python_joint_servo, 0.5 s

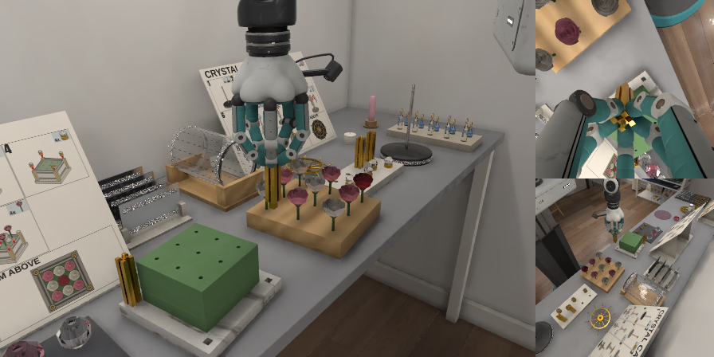R joints -15 31 128 -1 21 -61, 443 104 211, 0 -1 -100, 21 98 -1, 12, tips 0 -16 145, 14 -5 145, 7 11 144, -7 11 144, -13 -4 144. Torso joints 880. Base. Camera 214 624 431, 38 -83 -41, -91 -40 -3
arm.servo_j([-0.268, 0.548, 2.234, -0.022, 0.362, -1.073])
arm.gripper.move(0.012)
arm.move_thumb(0.000, -0.016, 0.145)
arm.move_index(0.014, -0.005, 0.145)
arm.move_middle(0.007, 0.011, 0.144)
arm.move_ring(-0.007, 0.011, 0.144)
arm.move_little(-0.013, -0.004, 0.144)
torso.move(0.880)
base.move(0.000, 0.000, 0.000)

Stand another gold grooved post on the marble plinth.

arm.servo_j([-0.576, 0.681, 1.997, -0.007, 0.463, -0.814])
arm.gripper.move(0.016)
arm.move_thumb(0.000, 0.011, 0.126)
arm.move_index(-0.019, 0.004, 0.117)
arm.move_middle(-0.007, -0.016, 0.121)
arm.move_ring(0.007, -0.017, 0.119)
arm.move_little(0.018, 0.003, 0.118)
